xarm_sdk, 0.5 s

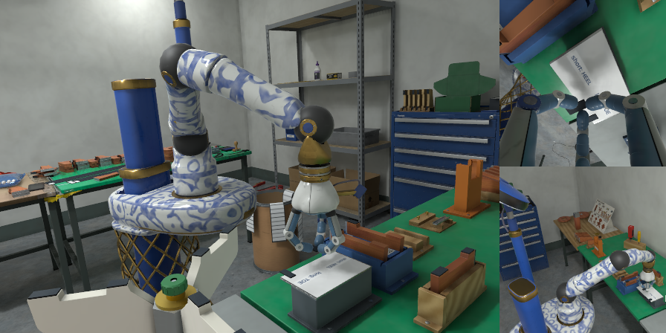R 538 -197 104, -1 0 -100, 14 -99 0, 15, tips 0 -17 133, 12 7 131, -14 8 132. Base. Camera 787 -804 431, -53 82 -22, 85 53 -8
arm.set_servo_cartesian([538.0, -197.3, 104.5, -179.9, 0.6, 7.9])
arm.set_gripper_position(88)
arm.move_thumb(0.0, -16.7, 132.5)
arm.move_index(12.0, 6.6, 131.1)
arm.move_middle(-13.7, 7.9, 132.4)
base.move(0.0, 0.0, 0.0)

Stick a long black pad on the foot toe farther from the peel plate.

arm.set_servo_cartesian([614.5, -107.7, 107.8, -179.9, 0.6, 8.5])
arm.set_gripper_position(71)
arm.move_thumb(0.0, -15.4, 131.9)
arm.move_index(12.3, 6.7, 131.3)
arm.move_middle(-11.6, 6.0, 131.4)
base.move(0.0, 0.1, 0.0)
